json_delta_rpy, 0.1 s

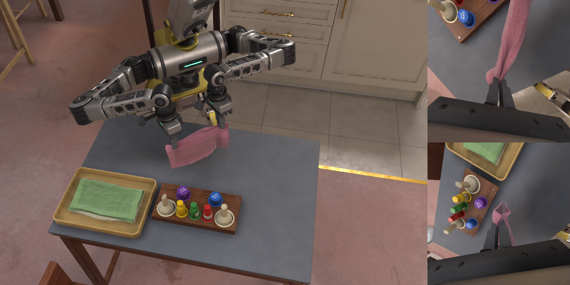R 415 -200 197, 17 2 -99, -98 -10 -17, 4. L 397 -10 197, 16 2 -99, -98 -11 -17, 5. Base. Camera 1304 -404 1300, -59 23 -77, 40 91 -3

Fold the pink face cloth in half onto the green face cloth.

{"base": {"forward": 0.1, "left": 0.0, "turn_left": -0.4}}
